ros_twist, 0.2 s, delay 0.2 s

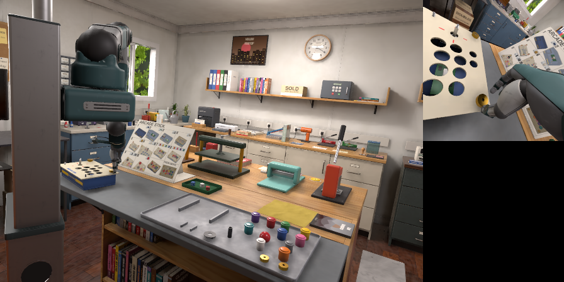R 242 421 78, 0 0 -100, 43 90 0, 20, tips 14 21 125, 15 69 126, 6 43 74. Base. Camera -138 -836 452, 58 80 -16, 82 -57 9

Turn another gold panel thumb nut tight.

twist: {linear: {x: -0.046, y: 0.031, z: 0.000}, angular: {x: 0.00, y: 0.00, z: 0.13}}
gripper: {position: 0.016}
thumb: {thumb_x: 0.007, thumb_y: 0.006, thumb_z: 0.001}
index: {index_x: 0.000, index_y: 0.000, index_z: 0.000}
middle: {middle_x: 0.000, middle_y: 0.000, middle_z: 0.000}
cmd_vel: {linear: {x: 0.000, y: 0.000}, angular: {z: 0.00}}
